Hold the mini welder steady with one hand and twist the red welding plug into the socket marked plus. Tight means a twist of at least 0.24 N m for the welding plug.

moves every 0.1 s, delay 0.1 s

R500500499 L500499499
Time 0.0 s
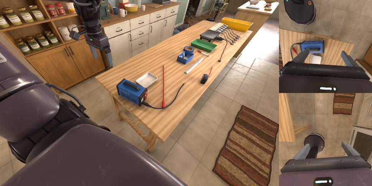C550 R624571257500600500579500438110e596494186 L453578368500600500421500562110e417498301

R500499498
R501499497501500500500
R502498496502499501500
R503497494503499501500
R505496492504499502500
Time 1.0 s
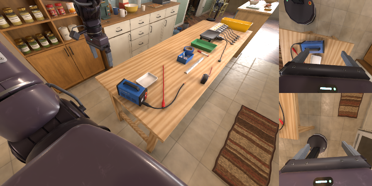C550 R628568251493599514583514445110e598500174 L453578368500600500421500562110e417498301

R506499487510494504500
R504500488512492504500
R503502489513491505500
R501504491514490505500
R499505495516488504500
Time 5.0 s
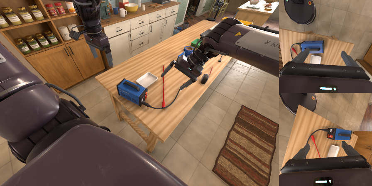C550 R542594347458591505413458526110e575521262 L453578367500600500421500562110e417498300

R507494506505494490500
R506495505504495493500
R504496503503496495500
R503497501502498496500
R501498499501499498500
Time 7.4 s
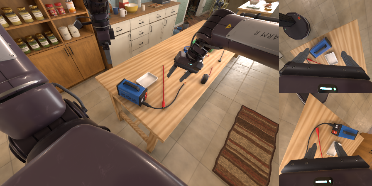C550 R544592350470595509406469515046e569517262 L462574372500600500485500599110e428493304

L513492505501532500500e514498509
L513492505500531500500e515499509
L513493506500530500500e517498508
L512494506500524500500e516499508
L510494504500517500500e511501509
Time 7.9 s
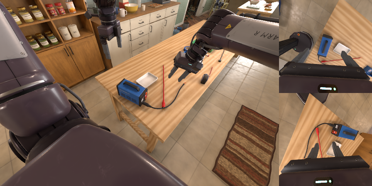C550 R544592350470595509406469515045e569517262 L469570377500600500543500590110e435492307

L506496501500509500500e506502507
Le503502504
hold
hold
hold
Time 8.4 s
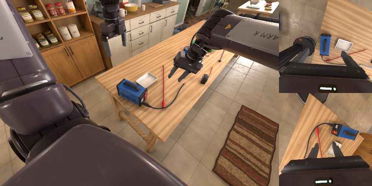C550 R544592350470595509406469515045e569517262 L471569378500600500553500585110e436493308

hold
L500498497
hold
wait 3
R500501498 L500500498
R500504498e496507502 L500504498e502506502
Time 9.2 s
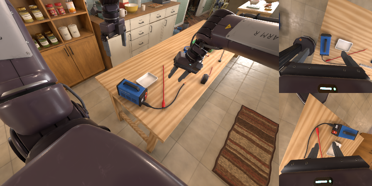C550 R544592350470595509406469515045e569517262 L471569378500600500553500585110e436492308

R500510497e496513502 L500510498e503512502
R500515497e497519502 L500515498e503517502
R501519498e497522502 L501519498e502520502
R501523499e497524503 L501523498e501523503
R500524498e498525503 L500524498e501523504
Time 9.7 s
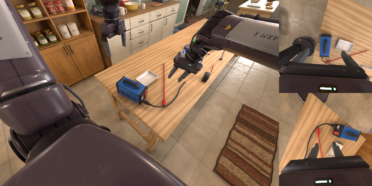C550 R544592350470595509406469515045e569517262 L471569377500600500553500585110e435493308

R500522498e498524503 L500521499e502522503
R500519498e497523503 L500519499e502521502
R500519498e497523503 L500519498e502520502
R500518498e497522503 L500518498e502520502
R501517498e497521502 L500516498e503519502
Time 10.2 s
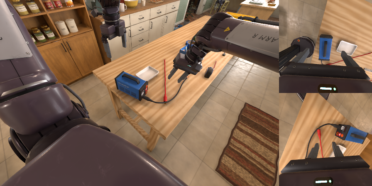C550 R544594350470595509406469515045e569518262 L471571377500600500553500585110e435494309

R501518498e497522502 L500518498e503520502
R500518498e497523502 L500518498e503520502
R500519498e497523503 L500519499e503521502
R500520498e497523502 L500519499e502521502
R500520498e497523502 L500519498e502521502
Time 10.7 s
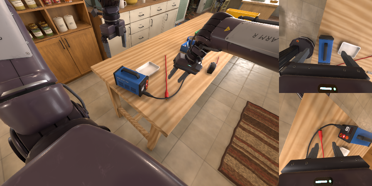C550 R544594350470595509406469515045e569518262 L471571378500600500553500585110e435494309

R500518498e497523502 L501518498e502520502
R500517498e497522502 L500518498e503520502
R500520498e497523502 L500519499e502521502
R500520498e497523502 L500519499e502521502
R500519498e497523502 L500519498e502521502
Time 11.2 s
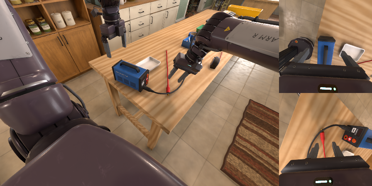C550 R544594350470595509406469515045e569518262 L471571378500600500553500585110e435494309

R500517498e497522502 L500517498e503520501
R500513498e496520501 L500513498e505518500
R500508498e496515502 L500508499e505513500
hold
R500500498
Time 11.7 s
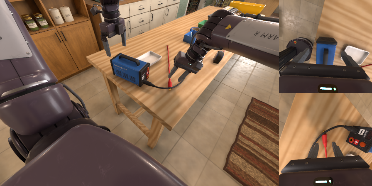C550 R544591350470595509406469515045e569516262 L471569378500600500553500585110e436492308

L500500498
hold
hold
R499505499500500499484 L501507499
R497511499499500498500 L502516499
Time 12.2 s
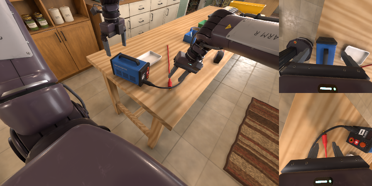C550 R544592350470595509406469515045e568517262 L471569378500600500553500585110e436493309

R495517500499500498500 L502524500
R494520500500500498500 L501529500501500499500
R496518500 L501531500
R497514499 L500529499
R499510499 L501524498
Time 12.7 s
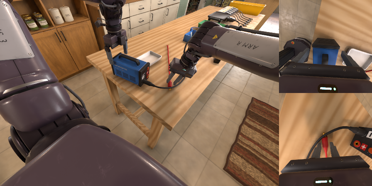C550 R542601351473596508405472515029e567521265 L472584378501600500553499585110e431499314

R499508498 L501517498
L500509498
hold
L500499499
R500502498500500500471 L500499499500500500460
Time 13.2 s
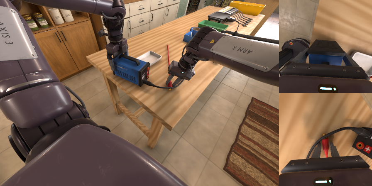C550 R541604351473596508405472515029e567522265 L472591378501600501553499585110e430501316

L500499499500500500460
L500499499500500500460
hold
L500499499500500500465
hold
hold
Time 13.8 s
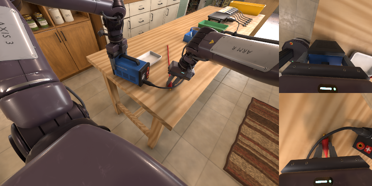C550 R541604351473596508405472515020e567522265 L472591378501600500553500585090e430501316

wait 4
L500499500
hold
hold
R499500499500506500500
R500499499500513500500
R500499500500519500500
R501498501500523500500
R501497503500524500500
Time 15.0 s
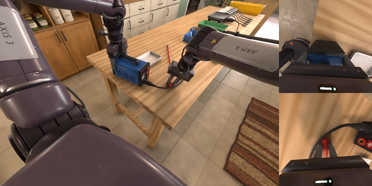C550 R541604352476596513411472535020e570522264 L472591378500600500553500585090e430501316

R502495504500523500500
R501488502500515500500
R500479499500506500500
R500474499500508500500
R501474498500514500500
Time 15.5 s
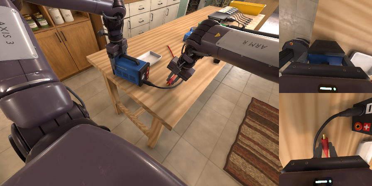C550 R541599353480596519424472559022e571521263 L472591378500600500553500585090e430501316

R502475497500518500500
R503476495500520499500
R503477491500521500500
R503479487500521500500
R505483483500521500500
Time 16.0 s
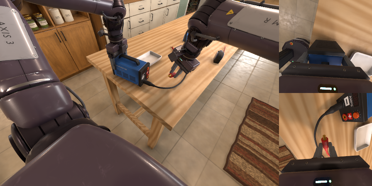C550 R543584351489596526451472583020e572514259 L472591378500600500553500585090e430501316

R505487480500521500500 L501498499
R506491477500521500500 L504494497
R507495476500521500500e509492490 L510490494501500500500
R507497475500521500500e505488488 L522488489500503500500
R508498474500521500500e503489489 L531490485500506499500e508502506
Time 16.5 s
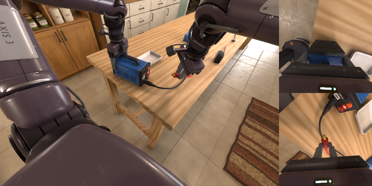C550 R546579341499596528484472595020e579510253 L473590377499600501553500585090e432500315

R507498474500522500500e501488490 L536490481499510498500e509503508
R506499474499522500500e497485489 L537492481499512498500
R506499474499521500500e496486489 L538495480499514498500e515501509
R506499474500521500500e497488490 L538496480499514498500e516504510
R506500474500521500500e496489490 L538497481499514498500e518503509
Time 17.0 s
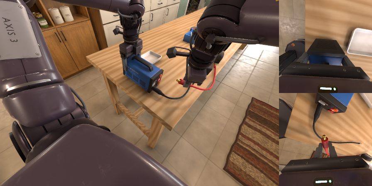C550 R550579327511596526526472592020e580501244 L494587368499600501570500571090e439500319

R506500474500521500500e495489490 L537498482499514499500e519504510
R506501474500522500500e495490492 L533499483499512499500
R506504475500522500500e494491493 L527500486499509499500e516504508
R505508477500521500500e493493496 L520501489500505499500e512508510
R503512480499520500500e496499502 L513503492
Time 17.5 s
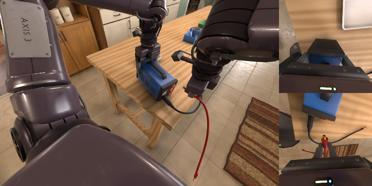C550 R553581314520596519561472574020e578495239 L511588361500600500584500555090e447502324

R501517487499520500500e494504510 L507505496
R500522495500519500500e488505514 L503507498501500500500
R497527502500512499500e487508518
R494528507e490513520
R492522510e492513519
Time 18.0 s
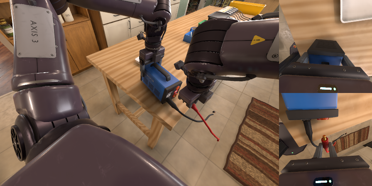C550 R553593311526596511580472552020e574499246 L514590360501600498584500554090e448504325

R493513510e492510515
R496505506e494505508
hold
hold
hold
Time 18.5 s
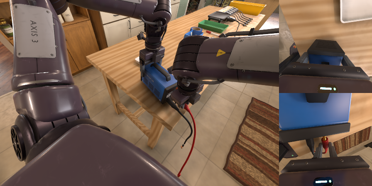C550 R550598315526596512581472552020e571501249 L514590360501600499584500554090e448503325

R500499498500500500500
hold
hold
hold
L501499498
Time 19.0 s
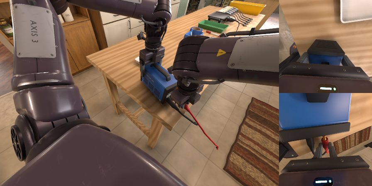C550 R550598315526596512581472552020e571501249 L514590360501600499584500554090e448503325

hold
hold
L500499498
hold
hold
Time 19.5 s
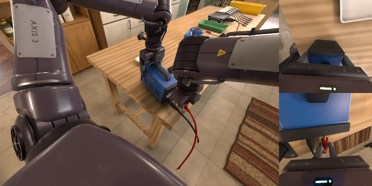C550 R550598315525596512581472552020e571501249 L514590360501600499584500554090e449503325

hold
hold
hold
hold
hold
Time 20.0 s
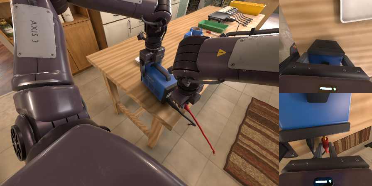C550 R550598315525596512581472552020e571501249 L514590360501600499584500554090e449503325

hold
hold
hold
hold
hold
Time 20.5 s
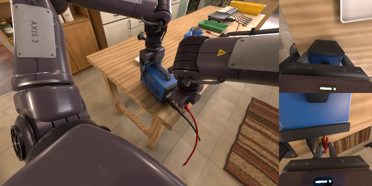C550 R550598315525596512581472552020e571501249 L514590360501600499584500554090e449503325

hold
hold
hold
hold
hold
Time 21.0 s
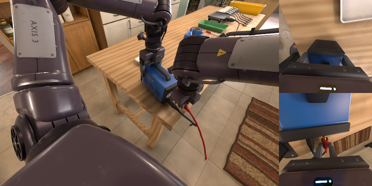C550 R550598315525596512581472552020e571501249 L514590360501600499584500554090e449503325

hold
hold
hold
hold
hold
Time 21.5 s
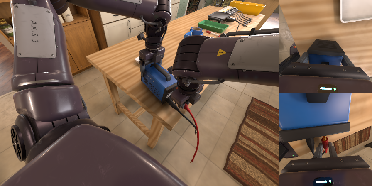C550 R550598315525596512581472552020e571501249 L514590360501600499584500554090e449503325

hold
hold
hold
hold
hold
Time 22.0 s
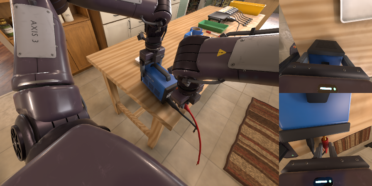C550 R550598315525596512581472552020e571501249 L514590360501600499584500554090e449503325

hold
hold
hold
hold
hold
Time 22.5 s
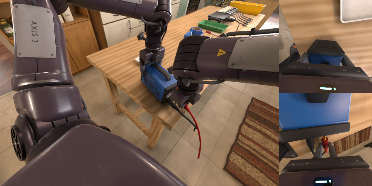C550 R550598315525596512581472552020e571501249 L514590360501600499584500554090e449503325

hold
hold
hold
hold
hold
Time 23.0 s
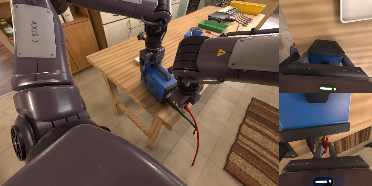C550 R550598315525596512581472552020e571501249 L514590360501600499584500554090e449503325

hold
hold
hold
hold
hold
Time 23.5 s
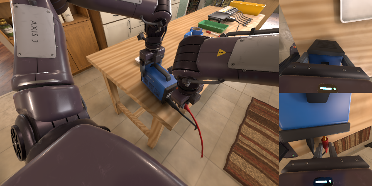C550 R550598315525596512581472552020e571501249 L514591360501600499584500554090e449503325

hold
hold
hold
hold
hold
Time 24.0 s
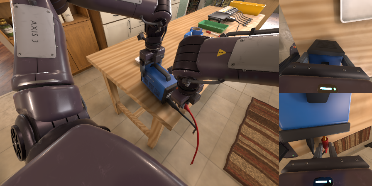C550 R550598315525596512581472552020e571501249 L514591360501600499584500554090e449503325

hold
hold
hold
hold
hold
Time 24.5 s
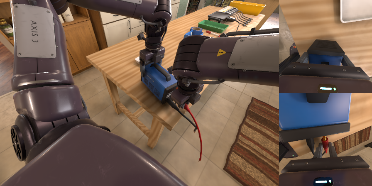C550 R550598315525596512581472552020e571501249 L514591360501600499584500554090e449503325

hold
hold
hold
hold
hold
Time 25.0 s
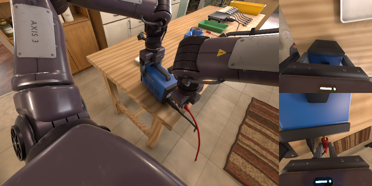C550 R550598315525596512581472552020e571501249 L514591360501600499584500554090e449503325

hold
hold
hold
hold
hold
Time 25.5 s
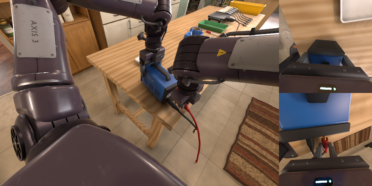C550 R550598315525596512581472552020e571501249 L514591360501600499584500554090e449503325

hold
hold
hold
R500502499498500504500
R499506500497500509500
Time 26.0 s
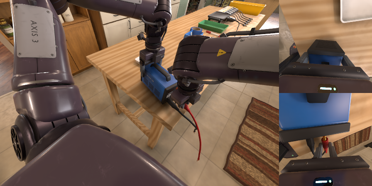C550 R550598315525596511581473553020e572501249 L514591360501600499584500554090e449503325

R499508501496500512500
R499508501495500513500
R498507500495500513500
R497508499496499511500
R497508499498499507500
